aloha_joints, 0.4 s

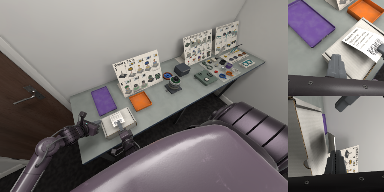R joints -12 8 -57 80 60 12 -74, 425 -30 983, 100 0 -9, 9 0 100, 0. L joints 12 38 -37 102 -40 -28 42, 490 75 999, 43 -51 -74, -77 -64 0, 0. Torso joints 946. Base. Head -30 54. Camera 117 -35 1648, 51 -30 -81, -50 -87 0
[0.217, 0.671, -0.645, 1.774, -0.705, -0.485, 0.733, 0.00, -0.213, 0.135, -1.000, 1.404, 1.041, 0.213, -1.291, 0.00, 0.946, 0.000, 0.000, 0.000, -0.526, 0.941]

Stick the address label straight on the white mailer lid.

[0.235, 0.632, -0.667, 1.747, -0.692, -0.507, 0.717, 0.00, -0.206, 0.122, -0.991, 1.366, 1.037, 0.227, -1.273, 0.00, 0.946, 0.000, 0.000, 0.000, -0.525, 0.942]
